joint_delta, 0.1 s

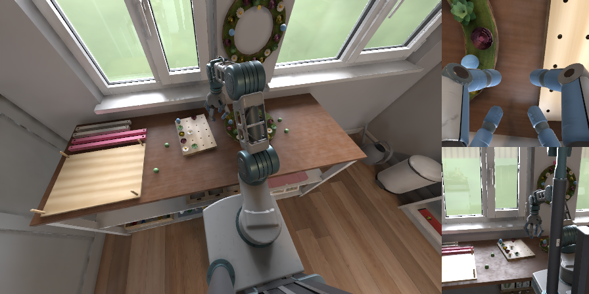R joints 9 -17 31 88 0 61 -45, 656 35 879, 1 0 -100, 60 80 0, 60, tips 0 -40 157, 40 0 157, 0 40 157, -40 0 157. Torso joints 529. Base. Camera 10 149 1490, 56 -12 -82, -21 -98 0

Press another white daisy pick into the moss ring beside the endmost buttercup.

R467473490517497496565501t500499500i501500500m500500500r499500500 B500500500
